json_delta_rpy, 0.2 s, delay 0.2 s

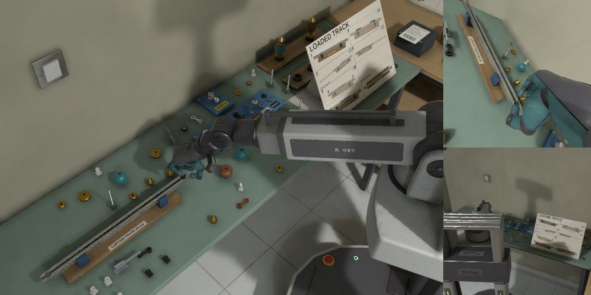R 654 94 91, -1 -1 -100, 99 16 -1, 6, tips 18 30 104, 18 65 104, 7 36 86, -8 31 78, -18 32 70. Base. Camera 213 867 1203, 26 -61 -74, -92 -39 0

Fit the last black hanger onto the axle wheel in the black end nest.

{"arm": {"position": {"x": 2.6, "y": 46.0, "z": -0.5}, "rotation": {"roll": -0.2, "pitch": 0.1, "yaw": -7.0}}}
